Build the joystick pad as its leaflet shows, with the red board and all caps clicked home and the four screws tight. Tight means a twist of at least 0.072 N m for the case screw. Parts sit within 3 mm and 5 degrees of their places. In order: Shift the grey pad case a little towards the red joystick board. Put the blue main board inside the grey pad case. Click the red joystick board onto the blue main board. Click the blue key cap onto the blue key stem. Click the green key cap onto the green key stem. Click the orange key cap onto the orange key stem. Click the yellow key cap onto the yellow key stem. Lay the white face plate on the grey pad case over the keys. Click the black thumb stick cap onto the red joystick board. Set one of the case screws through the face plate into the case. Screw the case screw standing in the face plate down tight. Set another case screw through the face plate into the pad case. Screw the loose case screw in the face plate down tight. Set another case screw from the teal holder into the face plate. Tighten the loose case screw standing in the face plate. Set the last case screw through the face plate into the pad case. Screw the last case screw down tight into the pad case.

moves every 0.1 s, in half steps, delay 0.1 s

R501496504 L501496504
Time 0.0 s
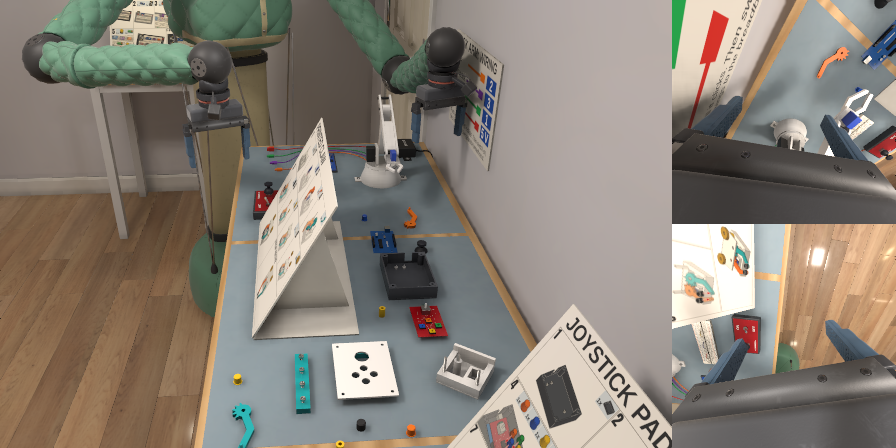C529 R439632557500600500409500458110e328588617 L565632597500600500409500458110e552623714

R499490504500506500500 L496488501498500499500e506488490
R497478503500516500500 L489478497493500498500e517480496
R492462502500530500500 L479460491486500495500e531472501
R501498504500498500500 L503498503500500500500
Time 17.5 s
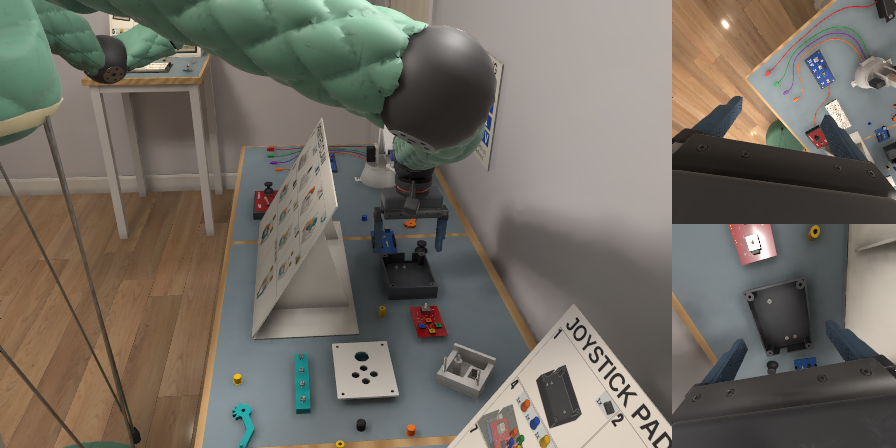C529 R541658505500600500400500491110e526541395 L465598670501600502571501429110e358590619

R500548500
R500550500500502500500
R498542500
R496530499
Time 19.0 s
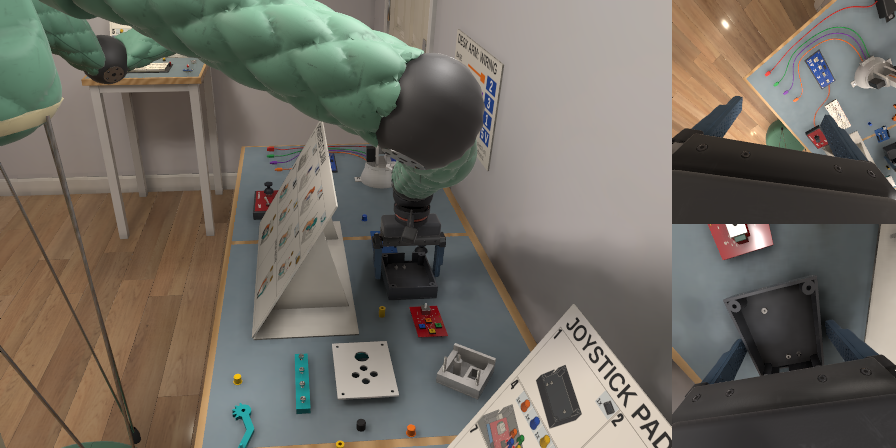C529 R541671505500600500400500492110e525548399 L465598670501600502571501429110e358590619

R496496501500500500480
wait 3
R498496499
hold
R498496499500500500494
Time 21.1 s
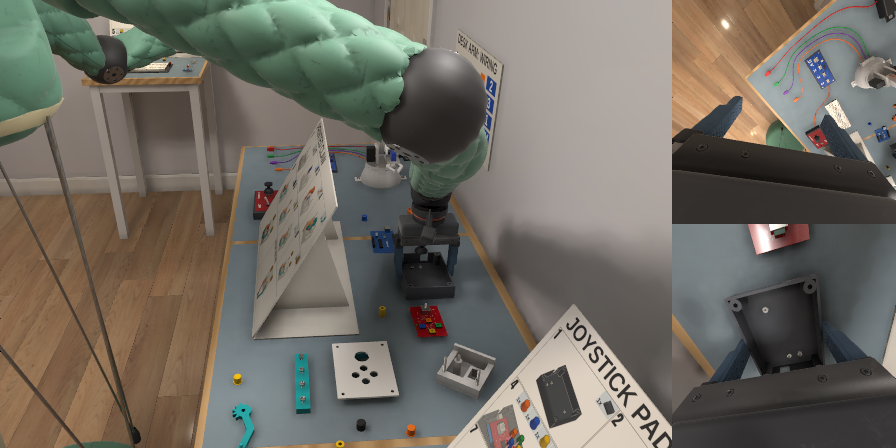C529 R549671505500600500400500492095e526547400 L465598670501600502571501429110e358590619

hold
R498498500500500500511
hold
hold
hold
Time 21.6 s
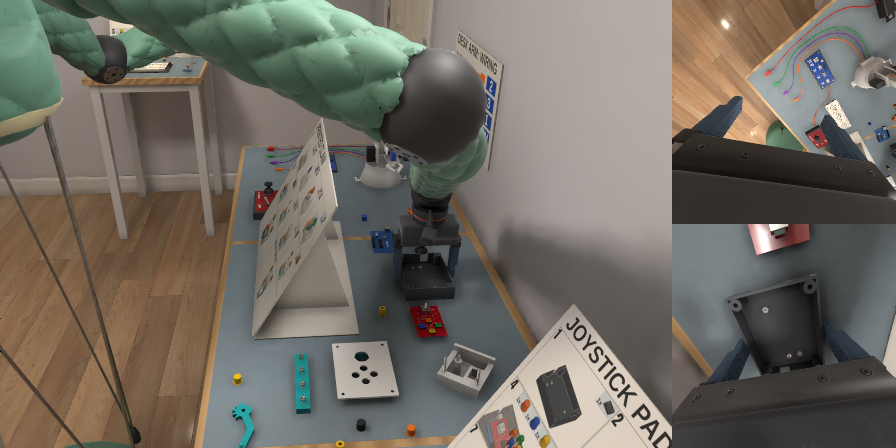C529 R550671505500600500400500492106e526547400 L465598670501600502571501429110e358590619

hold
hold
R496480499
R496460501
R496438507
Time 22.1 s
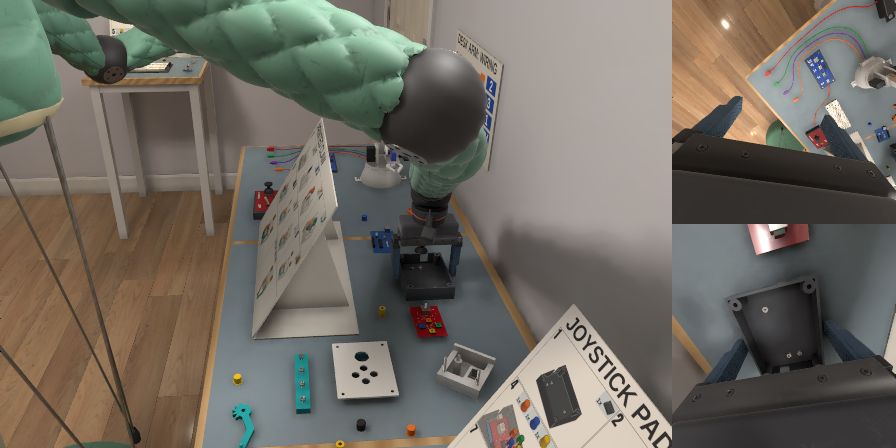C529 R549669505500600500400500492106e526545399 L466598670501600502571501429110e358590619

R488422519
R475432547
R459458576500502500500
R453476594500504500500e514522583
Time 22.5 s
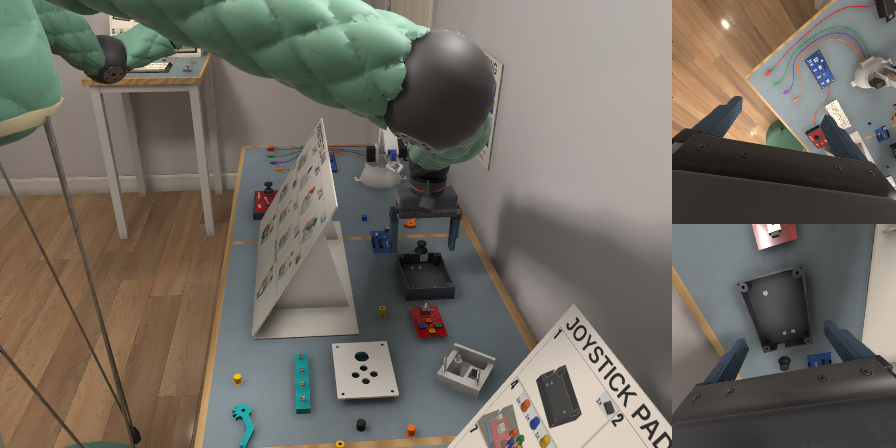C529 R546655513500600500400500492106e528543402 L465598670501600502571501430110e358590619

R453490594
R453500594500502500500
R452508588500504500500
R460522572
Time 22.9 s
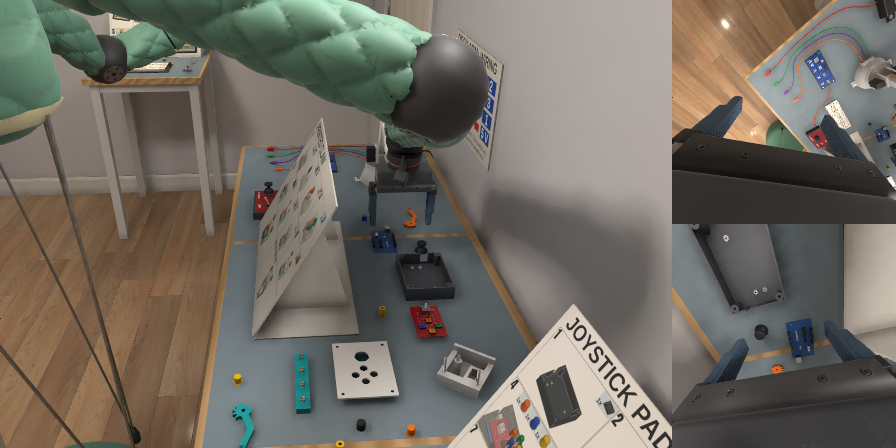C529 R536655534500600500400500494106e530549419 L466598671501600501571501429110e358590619

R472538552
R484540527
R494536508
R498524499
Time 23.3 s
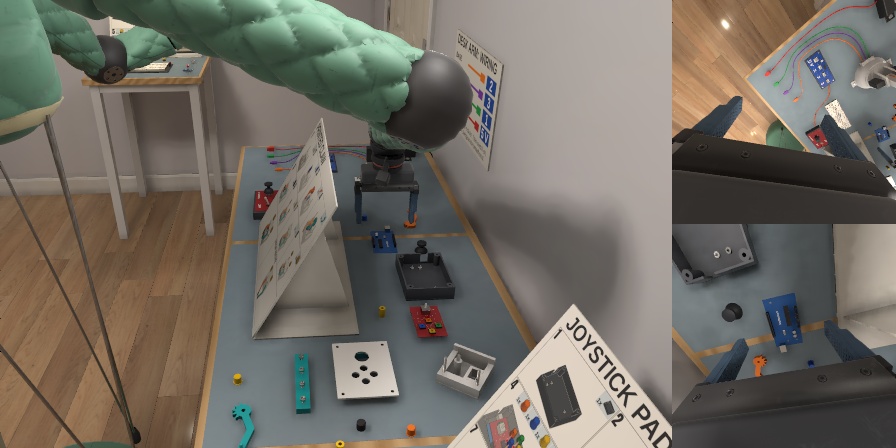C529 R531663543500600500400500495106e528555427 L466598670501600502571501429110e358590619

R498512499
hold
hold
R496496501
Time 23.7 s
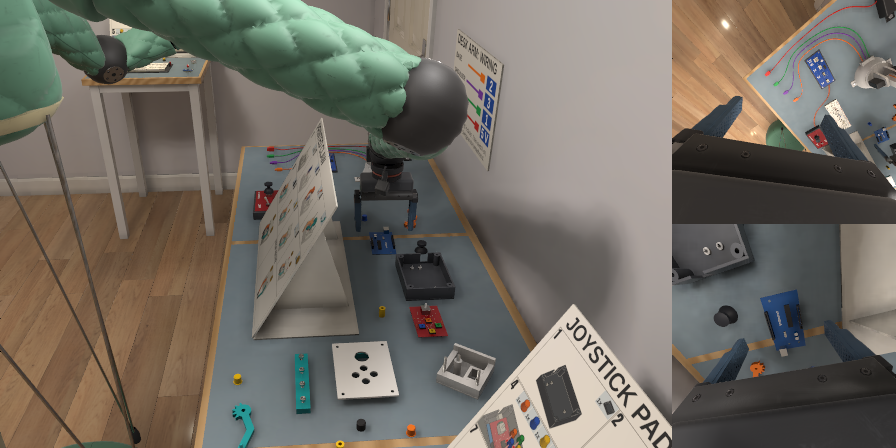C529 R531666543500600500400500495106e528556428 L465598670501600502571501429110e358590619

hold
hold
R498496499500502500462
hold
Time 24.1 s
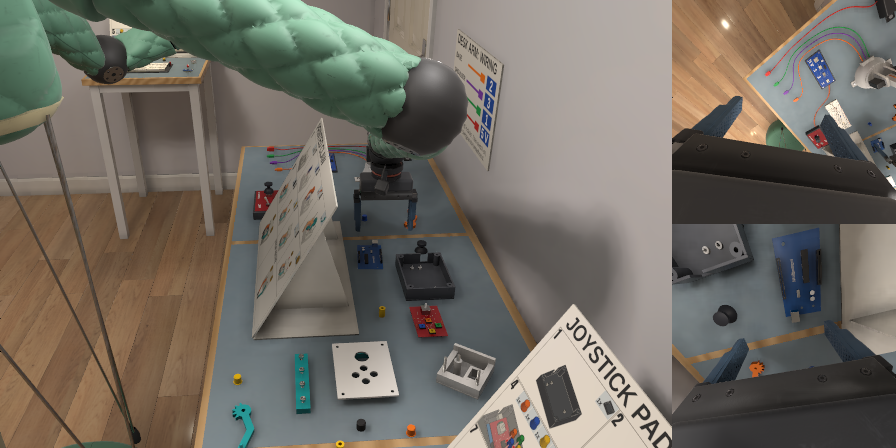C529 R531666543500600500400500496106e528556428 L465598670501600502571501429110e358590619

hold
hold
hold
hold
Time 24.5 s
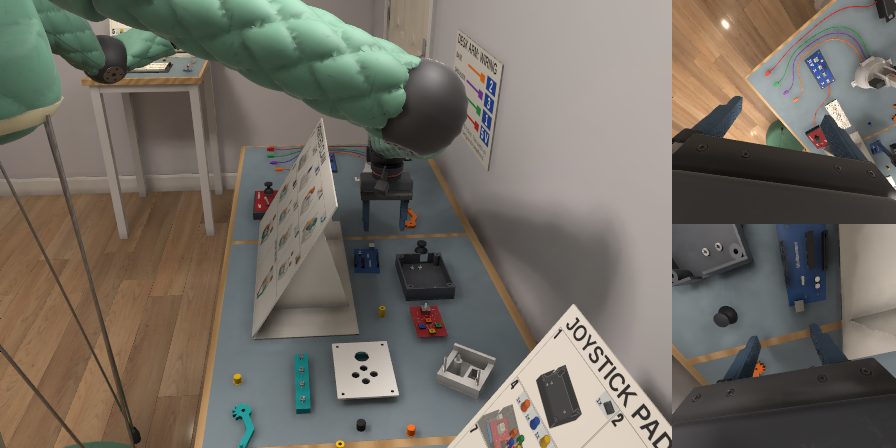C529 R531666543500600500400500496068e528556428 L465598670501600502571501429110e358590619

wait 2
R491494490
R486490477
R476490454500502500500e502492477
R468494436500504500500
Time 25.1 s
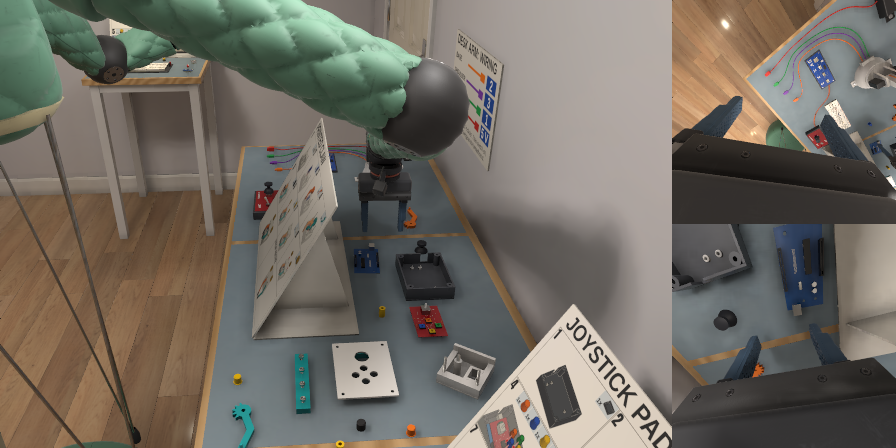C529 R529665540500600500400500496068e528554423 L466598670501600501571501429110e358590619

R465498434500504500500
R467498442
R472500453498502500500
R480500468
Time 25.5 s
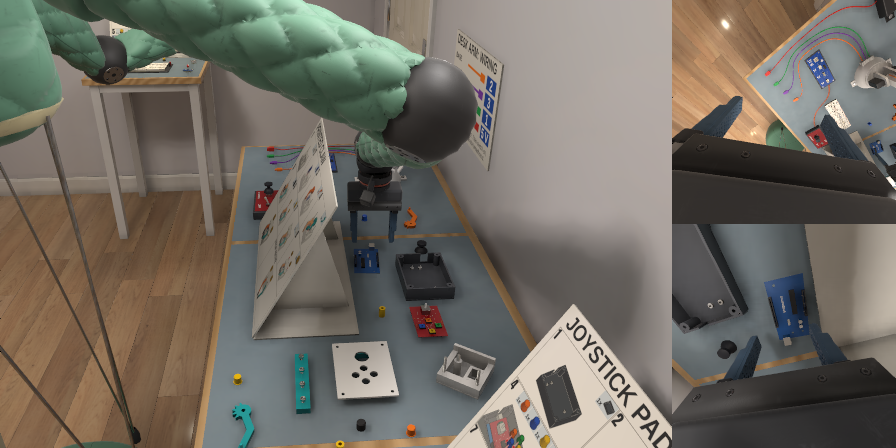C529 R522665526500600500400500499068e527552412 L465598670501600502571501429110e358590619

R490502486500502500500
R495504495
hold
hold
